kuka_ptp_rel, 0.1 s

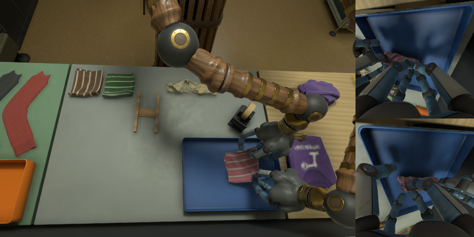R joints -16 66 -86 60 45 -90 122, 686 239 75, 32 -23 -92, 66 -64 39, 55, tips 0 -75 179, 0 -15 170, -12 0 171, -52 0 179. L joints 31 74 -96 53 99 -84 -117, 780 239 88, -26 -23 -94, 69 63 -35, 1, tips 0 7 179, 11 0 179, -2 -13 180, -9 -2 181. Torso joints 424. Base. Camera 824 -112 800, -37 7 -93, 1 100 7

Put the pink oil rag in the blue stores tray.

R: PTP_REL {A1 -0.31, A2 0.00, A3 0.10, A4 -0.32, A5 0.00, A6 0.05, A7 0.00}
R: GRIP(40.4)
L: PTP_REL {A1 0.02, A2 -0.14, A3 0.04, A4 -0.40, A5 -0.10, A6 -0.01, A7 -0.41}
L: GRIP(0.0)
